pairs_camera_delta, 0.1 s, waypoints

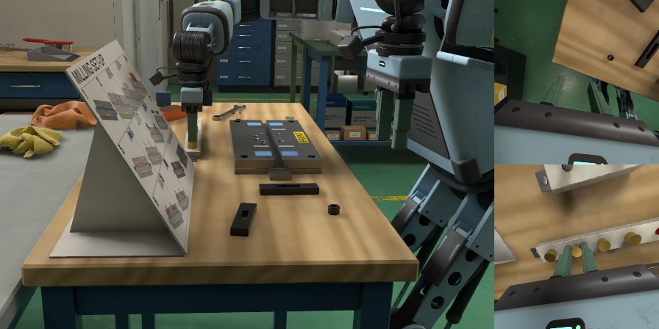R -127 -63 1356, -3 95 30, -6 -31 95, 18. L 213 -42 864, -2 96 29, -21 -29 93, 44. Base. Camera 375, 2 -95 -30

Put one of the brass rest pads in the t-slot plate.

R: position x=+0 y=-24 z=-7 rotation rx=+0.1 ry=+0.1 rz=-0.4 grip=-18 | L: position x=+0 y=+0 z=+1 rotation rx=+0.2 ry=+0.0 rz=+0.1 | base forward=+0 left=+0 turn_left=+0.0
